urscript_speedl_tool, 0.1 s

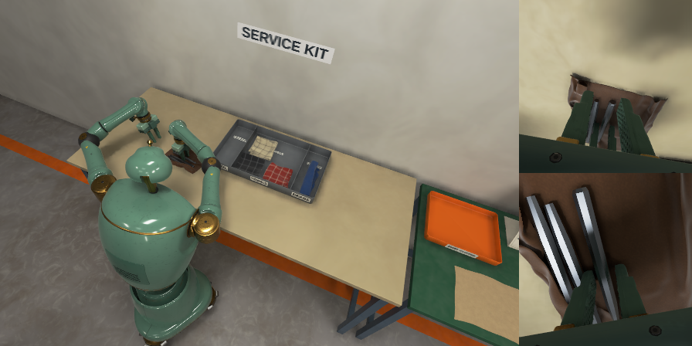R -331 1268 1101, 5 100 -3, 50 0 87, 23. L -488 1196 1160, 29 94 -17, 50 0 87, 28. Base. Camera 1287, 5 78 62, 100 -7 0

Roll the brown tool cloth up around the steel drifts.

speedl(in_tool([0.000, 0.000, -0.053, 0.01, 0.13, 0.00]), a=5) # right
rq_move(189) # right
speedl(in_tool([0.000, 0.000, 0.000, 0.00, 0.00, 0.00]), a=5) # left
rq_move(189) # left
set_base([0.000, 0.000, 0.00])
